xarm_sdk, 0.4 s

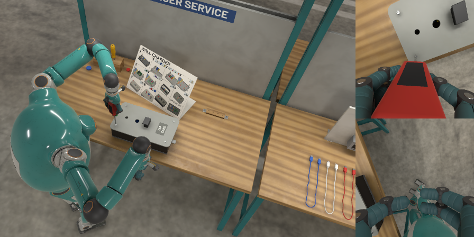R 291 -396 320, 1 0 -100, -83 -56 -1, 15, tips 0 -17 129, 12 15 130, -12 15 130. L 317 31 252, -1 3 -100, 34 -94 -3, 35, tips 0 25 144, 12 -27 146, -12 -27 146. Base. Camera 13 -1045 1737, 32 48 -81, 89 -45 8
right.set_servo_cartesian([291.3, -396.3, 320.1, -179.7, -0.1, -56.1])
right.set_gripper_position(99)
right.move_thumb(0.0, -16.7, 129.1)
right.move_index(11.5, 15.4, 130.3)
right.move_middle(-11.5, 14.9, 130.0)
left.set_servo_cartesian([317.0, 30.8, 251.7, -178.2, -0.3, 19.8])
left.set_gripper_position(234)
left.move_thumb(0.0, 24.9, 144.2)
left.move_index(11.5, -27.1, 146.3)
left.move_middle(-11.5, -26.9, 146.2)
base.move(0.0, 0.0, 0.0)

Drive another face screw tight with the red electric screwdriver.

right.set_servo_cartesian([291.2, -396.7, 320.1, -179.7, 0.0, -56.1])
right.move_thumb(0.0, -16.2, 129.2)
right.move_index(11.5, 15.2, 130.1)
right.move_middle(-11.5, 14.4, 130.0)
left.set_servo_cartesian([317.1, 29.9, 248.7, -177.9, -1.0, 19.9])
left.set_gripper_position(134)
left.move_thumb(0.0, -17.8, 119.4)
left.move_index(11.5, 9.4, 130.9)
left.move_middle(-11.5, 9.0, 131.1)
base.move(0.2, -0.1, 0.0)
